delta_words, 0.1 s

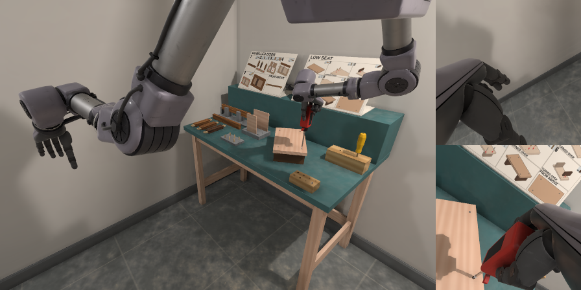R 418 400 1016, -3 100 4, 78 0 63, 36, tips 12 21 124, 23 71 125, 5 72 125, -12 43 56, -28 40 51. L -475 334 581, 0 100 0, 70 0 -72, 96, tips 15 12 123, 26 -105 124, 5 -106 125, -16 -106 122, -40 -102 103. Base. Camera 669, -2 47 88, 100 4 0

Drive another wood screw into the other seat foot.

R right 1 down 9 near 4 tipaway 0 close 14t506533489i499484496m500484494r500499500l500500500 L near 1 tipaway 0 B500500500
